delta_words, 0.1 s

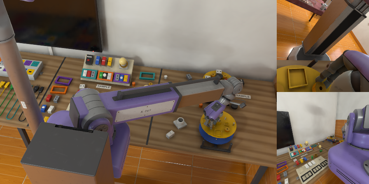R 365 1212 937, 0 100 0, -81 1 -59, 16, tips 14 31 121, 24 62 122, 6 62 123, -8 28 65, -17 31 56. Base. Camera 1312, 0 72 69, 100 0 0

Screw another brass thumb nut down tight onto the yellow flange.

R right 0 ccw 1 close 15t502511497i499494499m500494498r500500499l500500501 B500500500
